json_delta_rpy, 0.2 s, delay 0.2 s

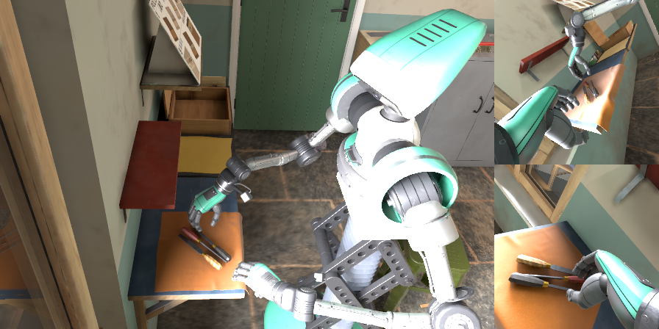R 492 -30 74, 2 1 -100, 92 38 2, 31, tips 15 24 124, 21 70 126, 4 70 125, -13 71 121, -28 72 109. L 361 191 74, 31 -36 -88, -57 67 -47, 54, tips 14 -12 124, 21 -81 125, 4 -82 125, -13 -82 122, -27 -85 109. Base. Camera 488 904 1063, -9 -78 -62, -100 6 7

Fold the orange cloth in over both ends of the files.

{"right": {"position": {"x": 17.6, "y": -19.1, "z": -1.0}, "rotation": {"roll": 0.0, "pitch": -0.1, "yaw": -7.3}, "grip": 0.40, "thumb": {"thumb_x": -0.1, "thumb_y": -1.4, "thumb_z": 0.0}, "index": {"index_x": 0.0, "index_y": 1.2, "index_z": 0.0}, "middle": {"middle_x": 0.0, "middle_y": 2.9, "middle_z": -0.1}, "ring": {"ring_x": 0.5, "ring_y": 1.6, "ring_z": 0.0}, "little": {"little_x": 0.6, "little_y": 1.3, "little_z": 0.0}}}
